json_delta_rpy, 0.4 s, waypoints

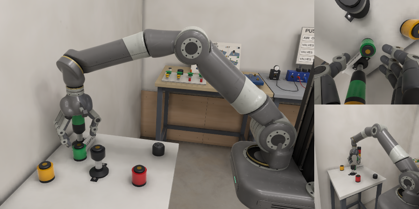R 744 -4 105, 4 -6 -100, 77 64 0, 77, tips 0 -54 176, 30 46 178, 0 46 178, -30 46 178. Base. Camera 338 769 591, 13 -91 -39, -99 -16 4

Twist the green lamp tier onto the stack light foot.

{"arm": {"position": {"x": 0.4, "y": 0.3, "z": -12.1}, "rotation": {"roll": 0.0, "pitch": -0.1, "yaw": 0.1}, "grip": 0.46, "thumb": {"thumb_x": 0.0, "thumb_y": 4.6, "thumb_z": 0.0}, "index": {"index_x": 0.0, "index_y": 1.7, "index_z": 0.0}, "middle": {"middle_x": 0.0, "middle_y": 1.7, "middle_z": 0.0}, "ring": {"ring_x": 0.0, "ring_y": 1.7, "ring_z": 0.0}}}
